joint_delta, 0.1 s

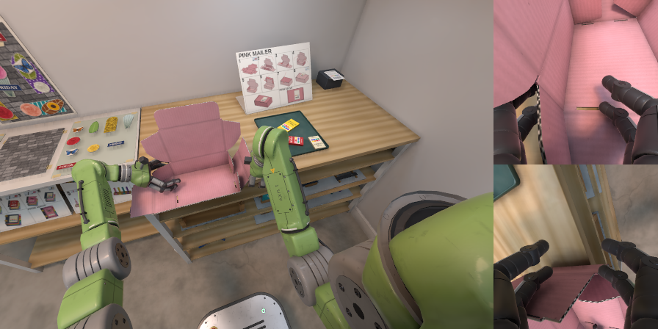R joints -1 -31 81 77 130 131 -26, 506 -198 903, 38 -2 -92, -86 36 -36, 60, tips 19 -38 146, 18 38 146, -18 37 146, -18 -38 147. L joints 12 26 31 39 100 -120 32, 634 95 856, 10 -85 -52, -99 -1 -17, 59, tips 18 38 146, 18 -38 146, -18 -38 146, -18 39 147. Torso joints 623. Base. Head -19 50. Camera 105 -25 1466, 61 -21 -76, -32 -95 0

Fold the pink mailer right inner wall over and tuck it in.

R468436467588504481569501t500499501i500500500m500501500r500501500 L500494492504490509483486t500500500i500506499m500500500r500510501 B500500500 E500500
